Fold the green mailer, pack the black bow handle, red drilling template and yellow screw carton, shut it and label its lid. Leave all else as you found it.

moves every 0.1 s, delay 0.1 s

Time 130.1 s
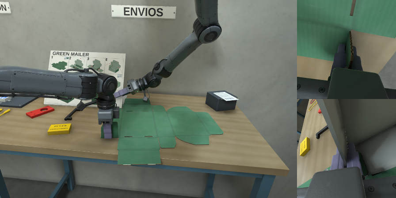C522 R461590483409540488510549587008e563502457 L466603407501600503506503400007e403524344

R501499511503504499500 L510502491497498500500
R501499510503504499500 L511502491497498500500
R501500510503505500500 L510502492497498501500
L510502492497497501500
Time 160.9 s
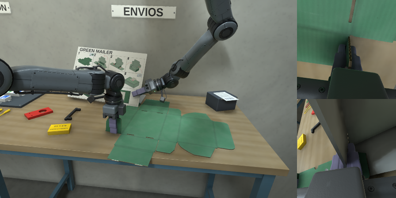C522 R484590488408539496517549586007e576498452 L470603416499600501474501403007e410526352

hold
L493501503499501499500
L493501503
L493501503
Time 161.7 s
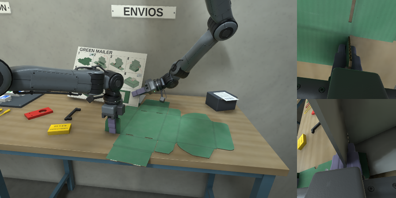C522 R484590488408539496517549586007e576498452 L469603416499600501473500404006e409526352

L493501504
L493501504499501499500
L492501504
hold
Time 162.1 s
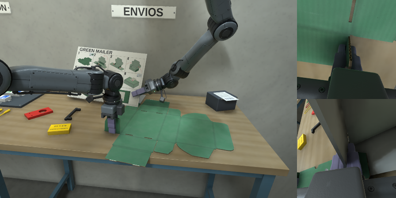C522 R484590488408539496517549586007e576498452 L468603416499600501473500404006e409526352

L492501504499501499500
L492501504499502499500
L492501504
hold
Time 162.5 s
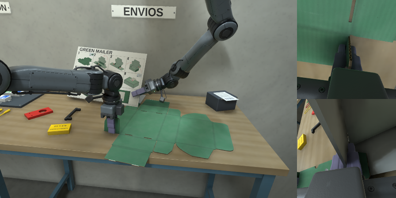C522 R484590488408539496517549586007e576498452 L468603416499600501472501404006e409526352

hold
L493501504
hold
hold
hold
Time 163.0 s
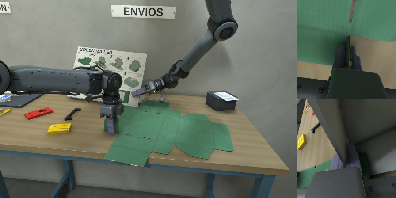C522 R484590488408539496517549586007e576498452 L467603417499600501472501404006e409526351

hold
L493501503
hold
L492501503
hold
L492501504
L492501504499502499500
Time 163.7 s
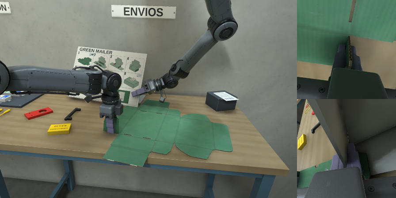C522 R484590488408539496517549586007e576498452 L467603417499600501471501404006e408526351

L492501504
L492501504
L491501504
hold
L491501504
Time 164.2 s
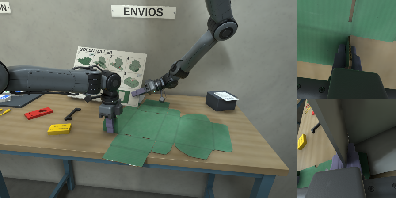C522 R484590487408539496517549586007e576498452 L467603417500600501470501404006e408526351

L491501504
L491501504498502500500
L491501504
L491501504
L491501504
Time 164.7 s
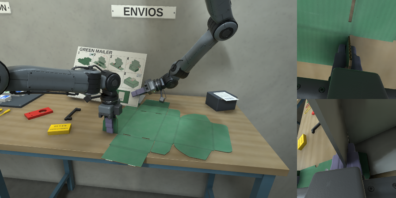C522 R483590487408539496517549586007e576498452 L466603417499600501470501405007e408526351

L491501504
L491501504
L491501504
hold
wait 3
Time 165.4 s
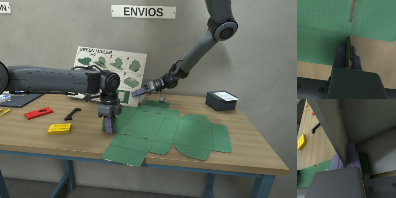C522 R483590487408539496517549586007e576498452 L466603417499600501469501405006e408526351

L493501503499501499500
hold
L492501503
L492501504498502499500
hold
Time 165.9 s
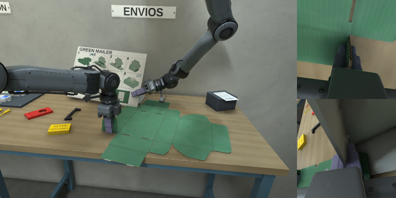C522 R483590487408539496517549586007e576498452 L465603417499600502469501405006e408526351

L492501504
L491501504
hold
L491501504
L491501504
L491501504
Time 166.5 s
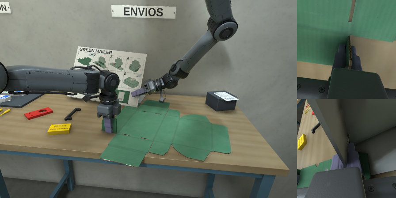C522 R483590487408539496517549586007e576498452 L465603417499600501468501405006e408526350

L490501504498502499500
hold
L490501505
hold
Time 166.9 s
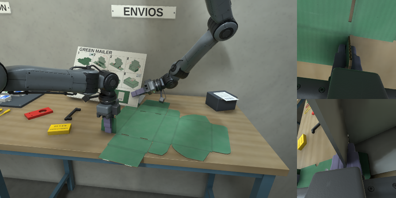C522 R483590487408539497517549586007e576498452 L464603417499600501468501405006e408526350

hold
L490501505499502499500
hold
hold
hold
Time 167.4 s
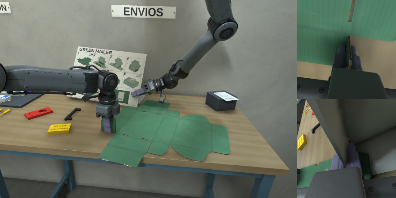C522 R483590487408539497517549586007e576498452 L464603417500600501467501406006e407526350

L491501505
L491501505
hold
L491501505
hold
L491501506
hold
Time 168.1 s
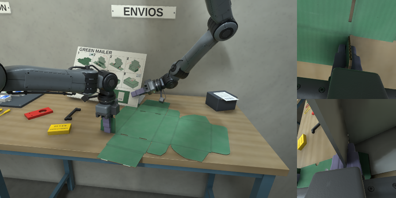C522 R483590487408539497517549586007e576498452 L464603417500600501467501406006e407526350

hold
L491501505
hold
L491501505498502500500
hold
L491501505
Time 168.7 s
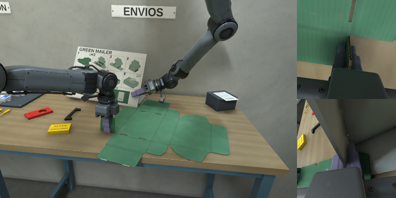C522 R483590487408539497517549586007e576498452 L463603417500600501466501406006e408526350

hold
L491501505
L491501505
hold
L491501505
L491501505
L491501505
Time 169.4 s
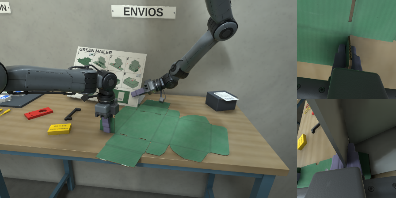C522 R483590487408539497517549586007e576498452 L463603418500600500466500406006e408526350

L490501505499502500500
hold
hold
hold
L491501505
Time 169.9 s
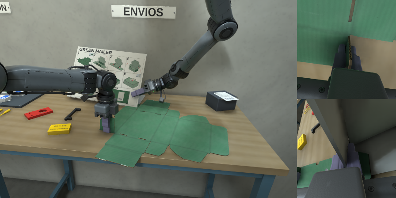C522 R483590487408539496517549586007e576498452 L463603418500600501465501406006e408526349

L490501505
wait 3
L490501505
hold
L490501505499502501500
hold
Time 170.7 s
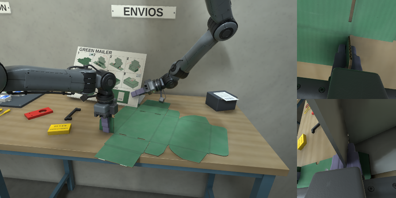C522 R483590487408539496517549586007e576498452 L462603418500600501464501407006e408526349

hold
hold
L490501505
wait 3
L490501505499502500500
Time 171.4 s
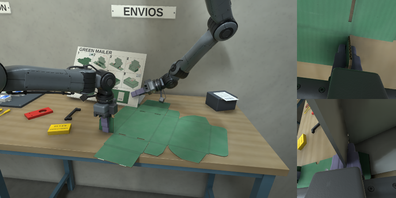C522 R483590487408539496517549586007e576498452 L462603418500600501464501407006e408526349

hold
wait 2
L490501505
hold
hold
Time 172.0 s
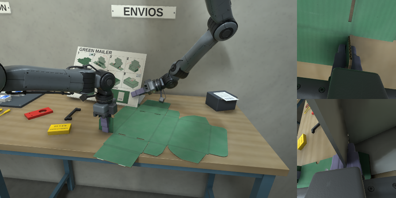C522 R483590487408539496517549586007e576498452 L461603418500600501463501407006e408526349

L490501505
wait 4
L491501505
hold
hold
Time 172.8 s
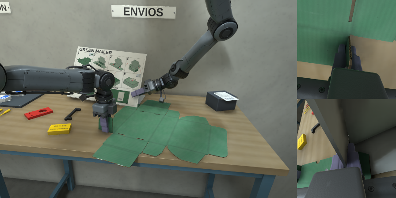C522 R483590487408539496517549586007e576498452 L461603418501600501463501407006e408526349

L491501505
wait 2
L491501505499501501500
hold
L491501505
L491501505499502501500
hold
L491501505
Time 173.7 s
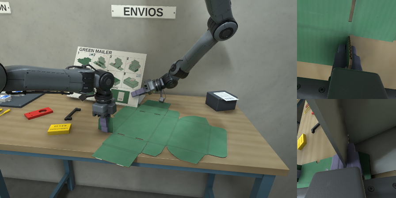C522 R483590487408539496517549586007e576498452 L461603419500600501462501407006e408526349

hold
L491501505
hold
L491501505
L490501505
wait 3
L490501505499502501500
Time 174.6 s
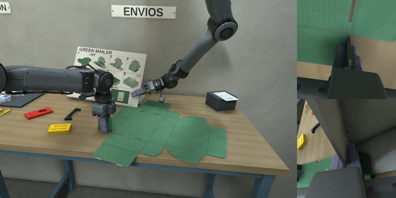C522 R483590487408539496517549586007e576498452 L460603419500600501462501408006e408526349

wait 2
L490501505
hold
L490501505
hold
L490501505
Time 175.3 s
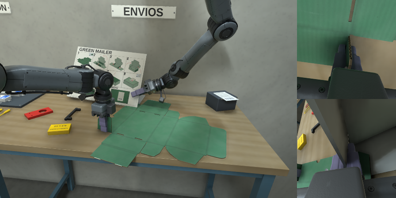C522 R483590487408539496517549586007e576498452 L460603419500600501461501408006e408526349

hold
L490501505
L490501505499502501500
hold
L490501505
hold
L490501505
hold
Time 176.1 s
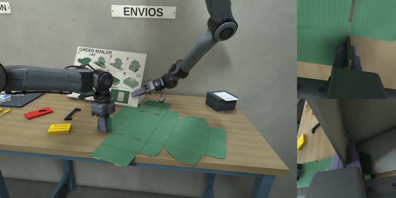C522 R483590487408539496517549586007e576498452 L460603419500600501460501408006e408526349

L490501505
hold
L490501505
L490501505499502501500
hold
L489501505
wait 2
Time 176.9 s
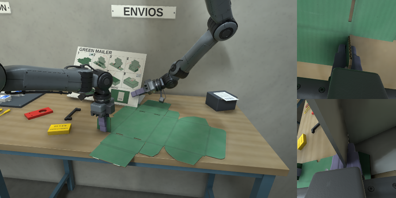C522 R483590487408539496517549586007e576498452 L459603419501600501459501409006e408526349

hold
hold
L489501505
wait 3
L491501505
hold
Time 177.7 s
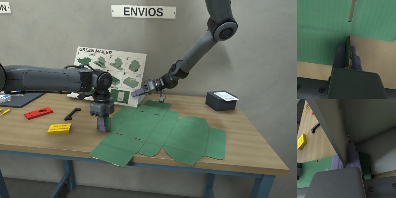C522 R483590487408539496517549586007e576498452 L459603420501600501459501409006e407526348

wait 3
L492501505
hold
L491501505
L491501505499502501500
hold
hold
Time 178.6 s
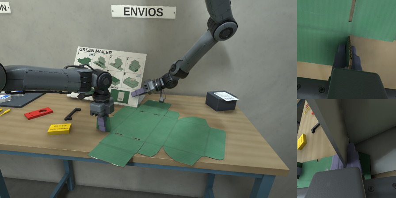C522 R483590487408539496517549586007e576498452 L458603420500600501459501409006e408526349

hold
L491501505
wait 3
L491501505
hold
L491501505499502500500
hold
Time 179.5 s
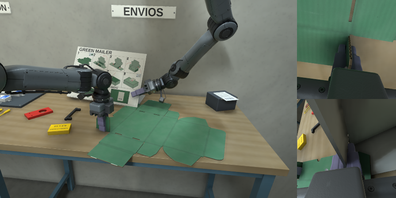C522 R483590487408539496517549586007e576498452 L458603420500600501458501409006e408526349

hold
L491501504
hold
L491501504
hold
L491501504
L491501504499502501500
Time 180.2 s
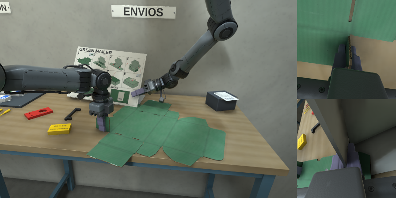C522 R483590487408539496517549586007e576498452 L458603420501600501457501410006e407526348

hold
L491501504
hold
L491501504
hold
L491501504
L491501504
hold
L491501504498502501500
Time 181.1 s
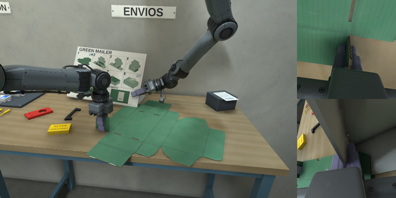C522 R483590487408539496517549586007e576498452 L457603420501600501457501410006e407526348

hold
L491501504
L491501504
hold
L491501504
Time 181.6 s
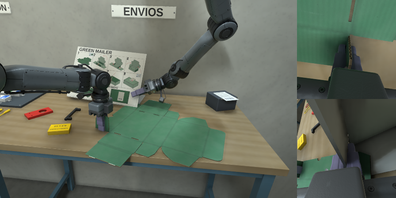C522 R483590487408539496517549586007e576498452 L457603421500600501456501410006e407526348

L491501504499502501500
hold
L491501504
hold
L490501504
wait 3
L491501504
hold
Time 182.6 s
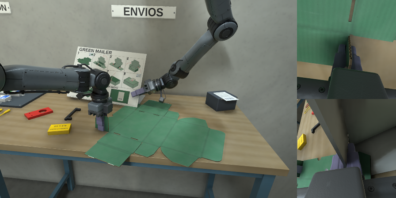C522 R483590487408539496517549586007e576498452 L457603421501600501456501410006e407526348

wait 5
L492501504
hold
L491501504
hold
hold
L491501504499502501500
hold
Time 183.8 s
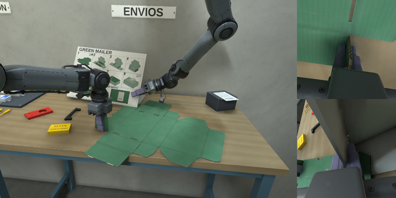C522 R483590487408539496517549586007e576498452 L456603421501600501455501411006e407526348

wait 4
L491501504
hold
hold
hold
L491501503
hold
L491501503
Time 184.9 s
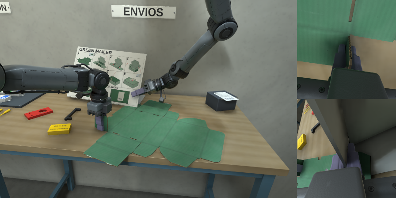C522 R483590487408539496517549586007e576498452 L456603421501600501455502411006e407526348

L491501503498502501500
hold
L491501503
hold
L491501503
hold
L491501503
hold
L491501503
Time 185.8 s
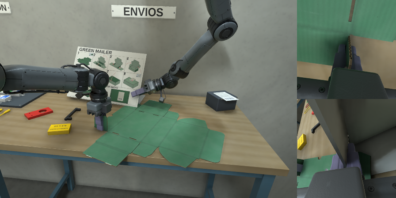C522 R483590487408539496517549586007e576498452 L455603422501600501454501411006e407526348

hold
L491501503
hold
L491501503
hold
L491501503
L490501503499502501500
hold
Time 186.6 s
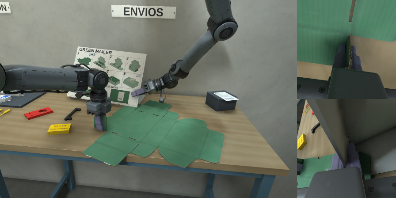C522 R483590487408539496517549586007e576498452 L455603422501600501454502411006e407526348

hold
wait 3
L491502503
hold
L491501503
